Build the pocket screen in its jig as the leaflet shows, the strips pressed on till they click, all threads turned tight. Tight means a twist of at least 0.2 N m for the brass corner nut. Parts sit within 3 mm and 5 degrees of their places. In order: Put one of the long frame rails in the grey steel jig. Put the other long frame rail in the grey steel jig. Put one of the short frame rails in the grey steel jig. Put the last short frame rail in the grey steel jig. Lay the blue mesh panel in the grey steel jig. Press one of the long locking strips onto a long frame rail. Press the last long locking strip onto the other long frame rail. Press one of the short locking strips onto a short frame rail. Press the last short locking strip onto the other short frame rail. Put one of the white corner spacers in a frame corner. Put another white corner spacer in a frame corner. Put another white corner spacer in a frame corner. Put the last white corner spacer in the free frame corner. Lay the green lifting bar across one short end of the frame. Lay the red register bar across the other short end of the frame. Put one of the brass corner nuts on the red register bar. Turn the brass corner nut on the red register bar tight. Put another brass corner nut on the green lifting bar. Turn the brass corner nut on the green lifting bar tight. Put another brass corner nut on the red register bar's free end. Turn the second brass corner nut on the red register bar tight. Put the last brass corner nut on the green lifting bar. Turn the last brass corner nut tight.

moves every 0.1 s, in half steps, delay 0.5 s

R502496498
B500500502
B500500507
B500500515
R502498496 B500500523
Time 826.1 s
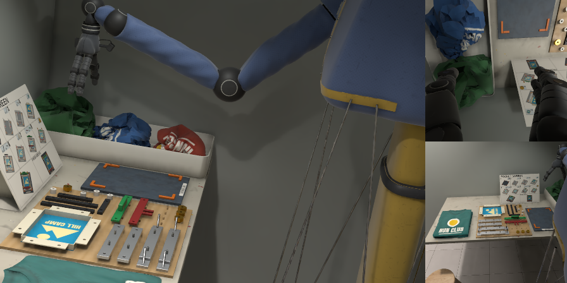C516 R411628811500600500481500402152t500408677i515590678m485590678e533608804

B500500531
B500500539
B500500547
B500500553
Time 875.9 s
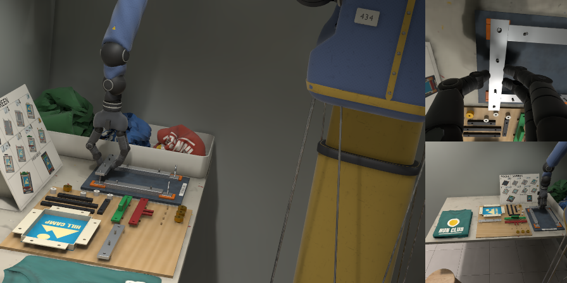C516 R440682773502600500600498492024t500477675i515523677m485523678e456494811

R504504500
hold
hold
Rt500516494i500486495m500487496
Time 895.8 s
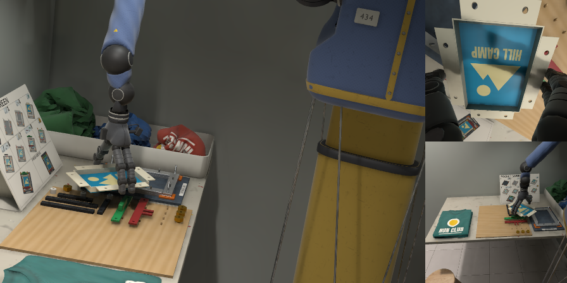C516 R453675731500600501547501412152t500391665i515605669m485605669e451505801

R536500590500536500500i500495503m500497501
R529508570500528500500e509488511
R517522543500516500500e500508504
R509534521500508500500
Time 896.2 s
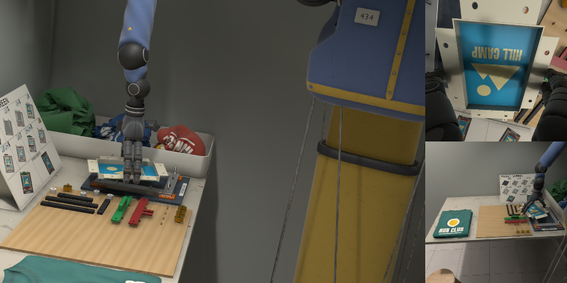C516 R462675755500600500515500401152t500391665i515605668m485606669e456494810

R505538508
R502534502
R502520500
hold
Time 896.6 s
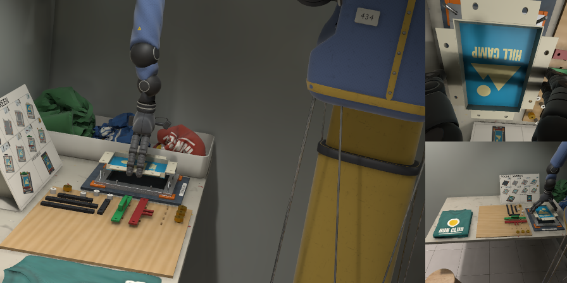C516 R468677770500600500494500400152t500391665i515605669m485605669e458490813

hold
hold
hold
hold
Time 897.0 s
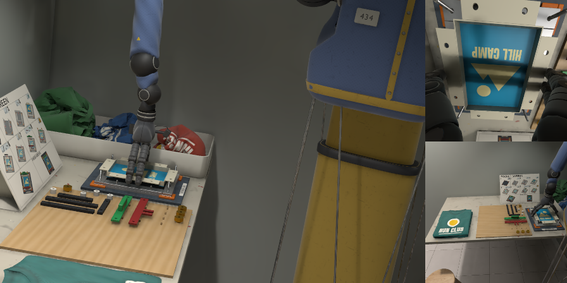C516 R468685771500600500493500400152t500391665i515605669m485605669e456496810

R502498498
R502500496
R502502496
R502506498
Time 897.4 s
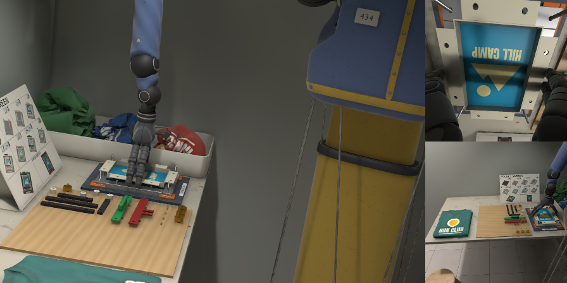C516 R468685771500600500493500400152t500391665i515605669m485605669e456496810

R504508500
R504510500
R502510500
R502510500
R502508502
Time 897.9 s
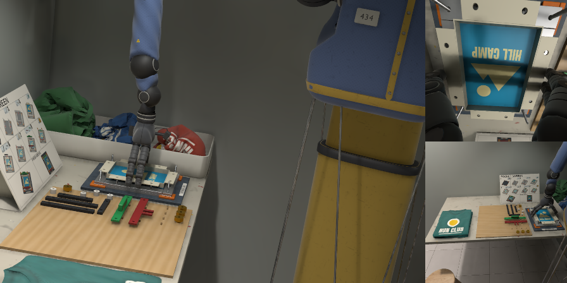C516 R468685770500600500493500400152t500391665i515605669m485605669e455497809

R502496500
hold
hold
hold
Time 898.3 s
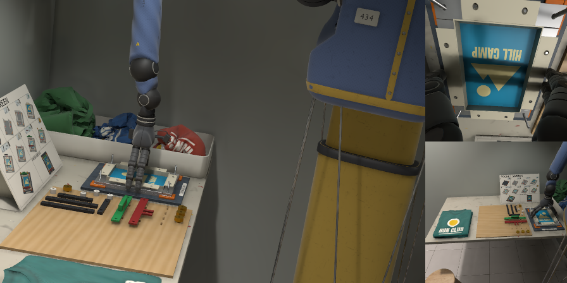C516 R468688770500600500493500400152t500391665i515605669m485605668e454499807

R502498500500500500500
hold
Rt500504502i500496502m500498501
Rt500502501i500499501m500499500
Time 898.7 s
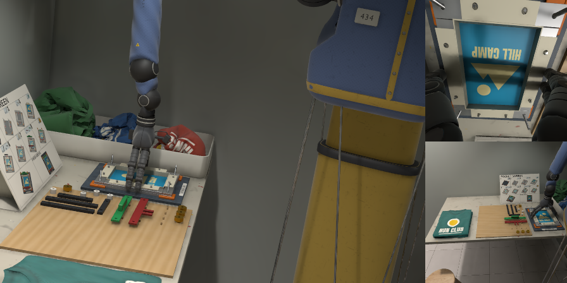C516 R468688770500600500493500400152t500391665i515605669m485605669e454499807

Rt500499500i500501500m500501500
Rt500498498i500502498m500502498
R502496500t500497497i500503497m500504497
R502478500t500496496i500504496m500505496
R502458502t500495496i500509494m500508495
R502450502
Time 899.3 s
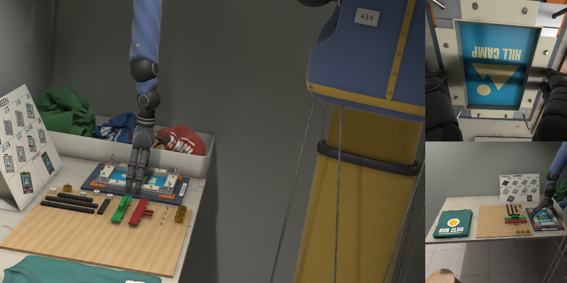C516 R468688770500600500493500400152t500390665i515605669m485605668e454499808

R504454502
R502468500m500502499
hold
hold
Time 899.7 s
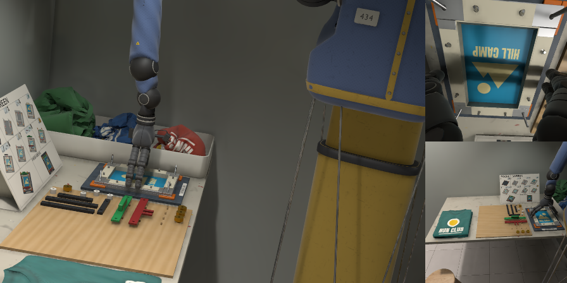C516 R468684770500600500493500400152t500387661i515610665m485610665e456495809

hold
hold
Rt500502502i500498502m500498502
Rt500509508i500491507m500491507
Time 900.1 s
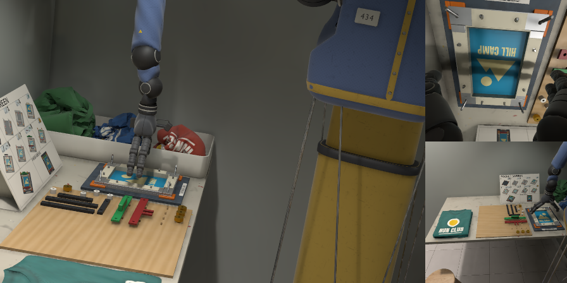C516 R468678770500600500493500400152t500385660i515615662m485615662e458490812

Rt500517513i500482512m500482512
Rt500521515i500479514m500479514
Ri500483510m500483510
Ri500490506
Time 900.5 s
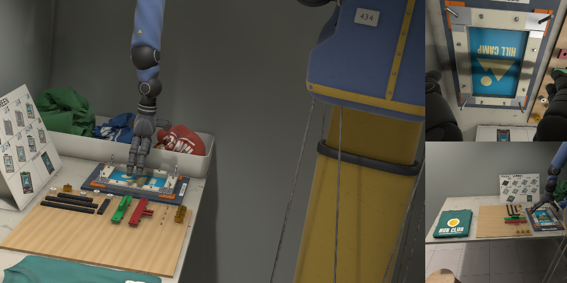C516 R468678770500600500493500400152t500385660i515615662m485615662e458490812

hold
hold
R502490500t500503500i500497500m500497500
R502484500t500511500i500489500m500488500
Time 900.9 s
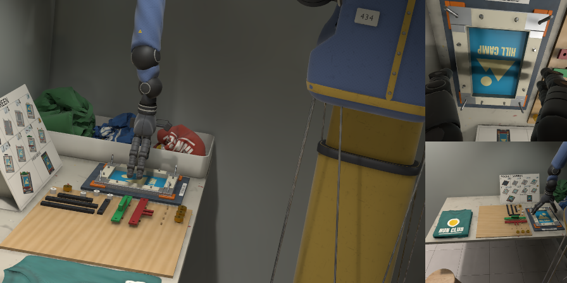C516 R468678770500600500493500400152t500404675i515595676m485595676e458490812

R502478500t500512500i500488500m500488500
R502476498t500510500i500489500m500488500
R498476494t500508500i500489500m500489500
R495480488t500506500i500489500m500488500
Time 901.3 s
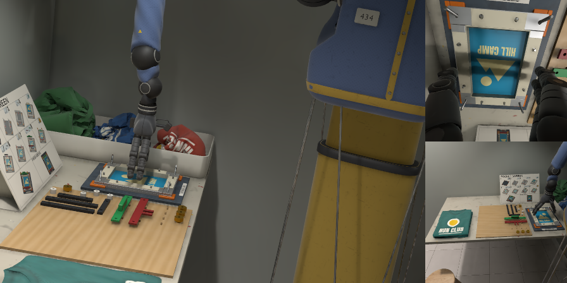C516 R468677770500600500493500400152t500408677i515590678m485590678e458490812

R491482481t500506499i500489500m500488500
R486486475t500506499i500489500m500488500
R484488469t500507500i500489500m500488500
R480490463t500508500i500489500m500488500
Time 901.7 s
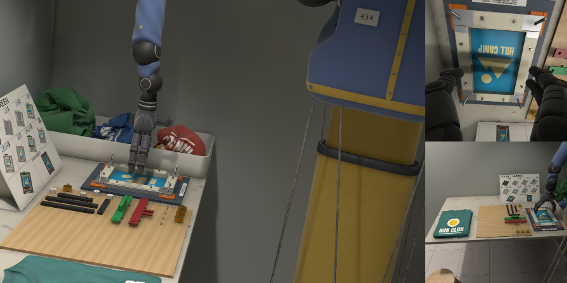C516 R468673769500600500493500400131t500422677i515576678m485575678e460486814

R477492457t500509500i500489500m500488500
R475496454t500509500i500489500m500488498
R475498452t500509500i500488496m500488492e489528491
R473498452t500509500i500488491m500488487
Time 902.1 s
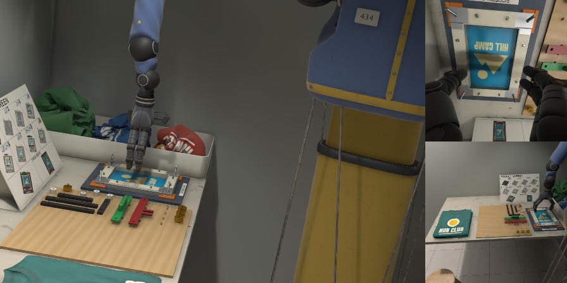C516 R465671765500600500493500400109t500430677i515562678m485560678e460486814

R475498454t500510500i500488486m500488485
R475498454t500510499i500488485m500489489
R473496452t500511493i500489490m500490494
R473496452t500512487i500490495m500491498
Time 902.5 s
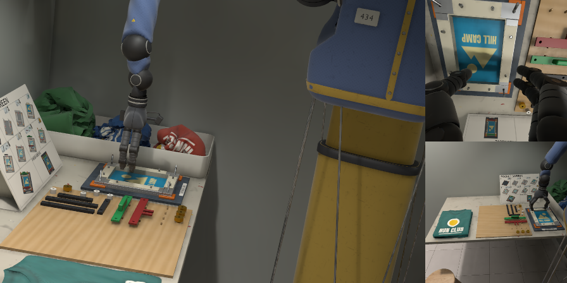C516 R459670755500600500493500400084t500440677i515549678m485545676e458490812

R475496452t500512483m500494499
R473498452t500512488i500495500m500495500
R475498452t500509494i500495500
R475498452t500507498
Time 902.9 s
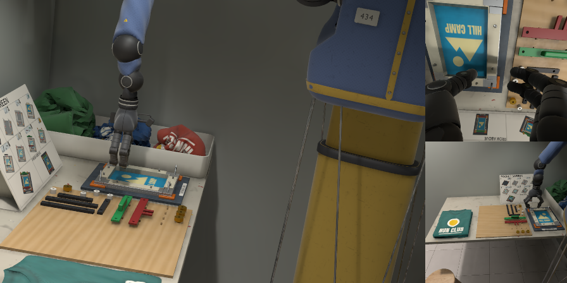C516 R453670745500600500493500400057t500452675i515533661m485531661e456495809

R475496456t500506500
R475496452t500505500
R473496452t500503500m500499500
R475498452t500503499i500498499m500498499
